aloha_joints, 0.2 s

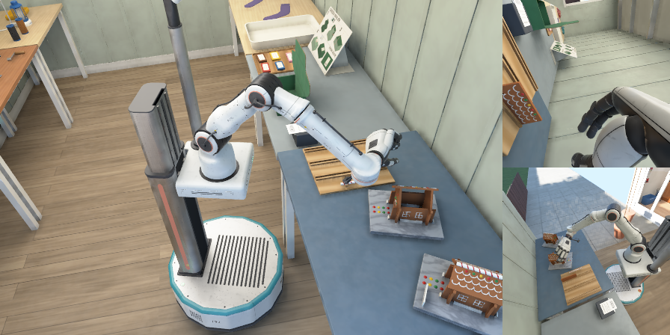R joints 22 37 88 -72 -93 40, 752 3 220, 67 41 -63, -18 90 40, 38, tips 21 37 176, 34 96 178, 9 96 178, -14 56 94, -30 55 84. Torso joints 541. Base. Camera 441 -1157 1218, -15 72 -68, 99 13 -8
[0.383, 0.645, 1.536, -1.261, -1.628, 0.704, 0.28, 0.021, 0.037, 0.176, 0.034, 0.096, 0.178, 0.009, 0.096, 0.178, -0.014, 0.056, 0.094, -0.030, 0.055, 0.084, 0.541, 0.000, 0.000, 0.000]

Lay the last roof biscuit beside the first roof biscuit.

[0.309, 0.548, 1.680, -1.361, -1.497, 0.556, 0.28, 0.021, 0.037, 0.176, 0.033, 0.096, 0.178, 0.009, 0.096, 0.178, -0.014, 0.057, 0.093, -0.030, 0.055, 0.084, 0.541, 0.000, 0.000, 0.000]
